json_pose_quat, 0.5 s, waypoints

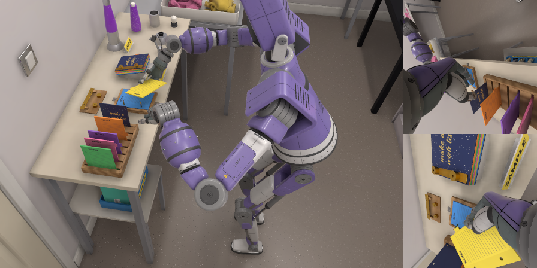R 600 -213 931, 50 84 -21, 15 -32 -94, 0, tips 12 43 122, 21 43 123, 3 52 127, -12 46 122. L 498 99 1033, 83 -14 -55, 41 81 42, 22, tips 15 -28 125, 24 -66 126, 6 -66 125, -10 -41 66. Base. Camera 183 949 2012, 8 -64 -77, -99 -14 2
{"right": {"position": [0.600, -0.213, 0.931], "rotation": [0.575, -0.771, 0.095, -0.256], "gripper": 0.000, "thumb": [0.012, 0.043, 0.122], "index": [0.021, 0.043, 0.123], "middle": [0.003, 0.052, 0.127], "ring": [-0.012, 0.046, 0.122]}, "left": {"position": [0.498, 0.099, 1.033], "rotation": [0.469, 0.296, 0.828, 0.085], "gripper": 0.022, "thumb": [0.015, -0.028, 0.125], "index": [0.024, -0.066, 0.126], "middle": [0.006, -0.066, 0.125], "ring": [-0.010, -0.041, 0.066]}, "base": [0.000, 0.000, 0.000]}

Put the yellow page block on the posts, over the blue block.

{"right": {"position": [0.600, -0.213, 0.932], "thumb": [0.019, 0.070, 0.107], "index": [0.018, 0.027, 0.114], "middle": [0.006, 0.033, 0.115], "ring": [-0.012, 0.045, 0.121]}, "left": {"position": [0.473, 0.020, 1.020], "rotation": [0.484, 0.474, 0.712, 0.187], "gripper": 0.023, "index": [0.024, -0.066, 0.125], "ring": [-0.010, -0.041, 0.065]}}
